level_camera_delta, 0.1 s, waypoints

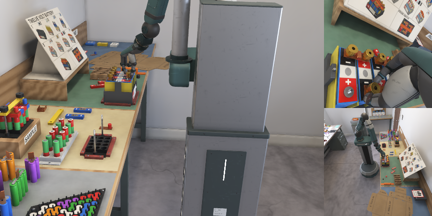R -133 479 1605, 0 100 0, -77 0 64, 13, tips 16 27 124, 15 67 125, 6 43 73. Base. Camera 1431, 1 37 93, 100 -4 0

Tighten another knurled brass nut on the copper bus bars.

R466478486500500500504t499497500i500502500m500500500 B500500500
